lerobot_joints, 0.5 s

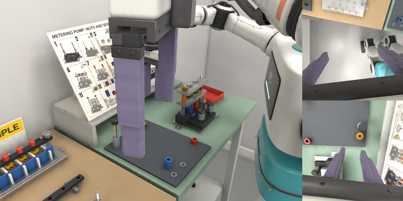R joints 106 37 -95 93 -77 94 -9, 483 -173 140, -1 0 -100, 91 -42 -1, 39. L joints 162 54 -121 97 -47 115 -139, 330 320 366, 0 0 -100, 0 -100 0, 128. Torso joints 329. Base. Camera 240 609 549, 27 -84 -47, -95 -31 0
{"right_j1.pos": 106.1, "right_j2.pos": 36.7, "right_j3.pos": -95.2, "right_j4.pos": 92.8, "right_j5.pos": -76.5, "right_j6.pos": 93.9, "right_j7.pos": -8.9, "right_grip.pos": 31, "left_j1.pos": 162.0, "left_j2.pos": 54.5, "left_j3.pos": -121.4, "left_j4.pos": 97.3, "left_j5.pos": -47.4, "left_j6.pos": 115.1, "left_j7.pos": -138.9, "left_grip.pos": 100, "t1.pos": 328.9, "forward.pos": 0.0, "left.pos": 0.0, "turn_left.pos": 0.0}

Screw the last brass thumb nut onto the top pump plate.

{"right_j1.pos": 101.8, "right_j2.pos": 33.4, "right_j3.pos": -95.0, "right_j4.pos": 88.7, "right_j5.pos": -80.2, "right_j6.pos": 91.6, "right_j7.pos": -30.1, "right_grip.pos": 30, "left_j1.pos": 162.0, "left_j2.pos": 54.5, "left_j3.pos": -121.4, "left_j4.pos": 97.3, "left_j5.pos": -47.4, "left_j6.pos": 115.1, "left_j7.pos": -138.9, "left_grip.pos": 100, "t1.pos": 328.9, "forward.pos": 0.0, "left.pos": 0.1, "turn_left.pos": 0.0}
